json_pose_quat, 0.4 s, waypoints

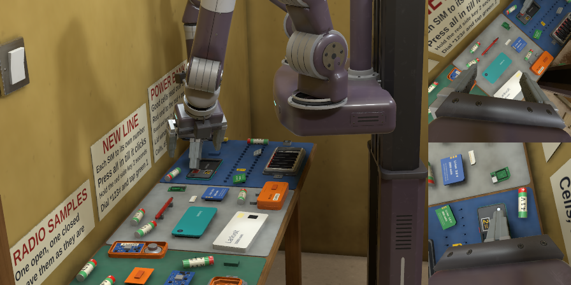R 375 -118 28, 11 51 -85, 97 -22 -1, 0. L 336 238 210, 19 -50 -84, -94 -34 -1, 94. Base. Camera 186 1709 729, 7 -94 -33, -100 -5 -6
{"right": {"position": [0.375, -0.118, 0.028], "rotation": [0.173, -0.754, -0.598, -0.209], "gripper": 0.000}, "left": {"position": [0.336, 0.238, 0.210], "rotation": [0.158, 0.785, -0.552, 0.231], "gripper": 0.094}, "base": [0.000, 0.000, 0.000]}

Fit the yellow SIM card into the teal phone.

{"right": {"position": [0.356, -0.123, 0.051], "rotation": [0.175, -0.750, -0.601, -0.212], "gripper": 0.037}, "left": {"position": [0.335, 0.239, 0.210], "rotation": [0.158, 0.785, -0.553, 0.232]}}
